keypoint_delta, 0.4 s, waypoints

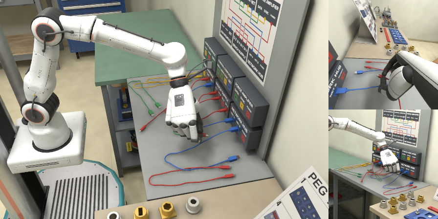R 109 694 719, 38 93 0, -21 8 -97, 0, tips 23 54 154, 26 79 156, 9 64 89, -15 61 79, -31 60 72. Base. Camera 775, -2 62 78, 100 3 0

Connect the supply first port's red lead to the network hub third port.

R555509472491497539505498538t504523487i505478486m500500500r500500499l501500500 B500500500
